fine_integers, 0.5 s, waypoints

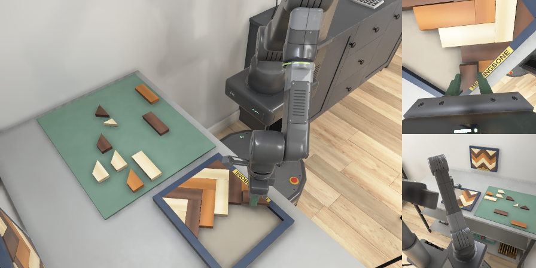R 467 331 55, 0 -1 -100, -70 -72 0, 38. Base. Camera 889 605 855, -42 -52 -74, -78 63 0
46686,33088,5454,29062,-11792,51,3828,0,0,0

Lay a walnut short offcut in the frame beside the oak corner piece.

46359,32410,4050,29063,-11789,51,3006,-1,-5,-1
